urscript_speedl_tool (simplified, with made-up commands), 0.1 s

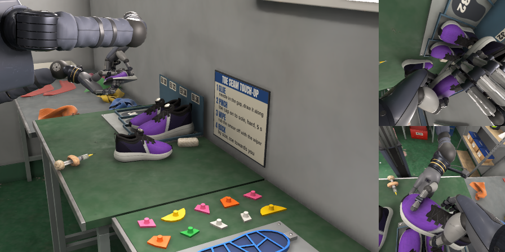R -273 401 1678, 28 91 -30, -93 33 14, 84, tips 15 -3 124, 21 96 126, 4 97 125, -13 97 122, -28 97 106. L -277 392 1604, 92 -36 -14, -35 -93 14, 17, tips 15 -30 123, 21 -65 124, 4 -60 124, -12 -55 120, -28 -88 109. Base. Camera 1504, 0 34 94, 100 0 0

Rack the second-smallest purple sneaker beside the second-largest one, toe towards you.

right: speedl(in_tool([0.005, -0.001, 0.011, 0.00, 0.00, 0.00]), a=5)
right: rq_move(33)
right: set_thumb([0.000, 0.000, 0.000])
right: set_index([0.000, 0.000, 0.000])
right: set_middle([0.000, 0.000, 0.000])
right: set_ring([0.000, 0.000, 0.000])
right: set_little([0.000, 0.000, 0.000])
left: speedl(in_tool([0.000, 0.000, 0.000, 0.00, 0.00, 0.00]), a=5)
left: rq_move(249)
left: set_thumb([0.000, 0.000, 0.000])
left: set_index([0.000, 0.000, 0.000])
left: set_middle([0.000, 0.000, 0.000])
left: set_ring([0.000, 0.000, 0.000])
left: set_little([0.000, 0.000, 0.000])
set_base([0.000, 0.000, 0.00])
